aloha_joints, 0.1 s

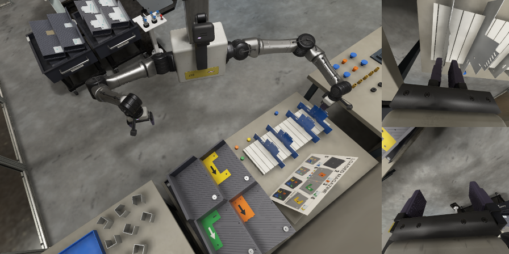R joints 113 68 -86 113 108 -109 49, 420 -360 451, 0 0 -100, 0 -100 0, 94. L joints 31 88 -41 74 93 -79 10, 381 717 192, 1 -3 -100, 42 -90 3, 17. Torso joints 263. Base. Camera 962 -119 1385, -45 0 -89, 15 98 -8
[0.538, 1.534, -0.721, 1.286, 1.622, -1.383, 0.168, 0.18, 1.969, 1.185, -1.509, 1.975, 1.891, -1.901, 0.849, 1.00, 0.263, 0.000, 0.000, 0.000]

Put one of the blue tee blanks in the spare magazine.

[0.529, 1.520, -0.728, 1.277, 1.617, -1.365, 0.167, 0.18, 1.969, 1.185, -1.509, 1.974, 1.890, -1.902, 0.849, 1.00, 0.263, 0.000, 0.000, 0.000]
